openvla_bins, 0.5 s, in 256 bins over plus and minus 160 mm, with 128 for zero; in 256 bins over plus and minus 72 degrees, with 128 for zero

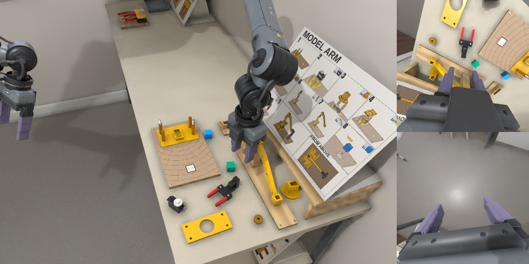R -526 -14 862, -31 89 34, -79 -44 43, 94. L 122 55 837, 0 70 71, -61 -57 55, 41. Base. Camera 793, 1 -70 -71

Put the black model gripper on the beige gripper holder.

128 153 154 128 128 128 255 128 153 154 128 128 128 112 128 128 128
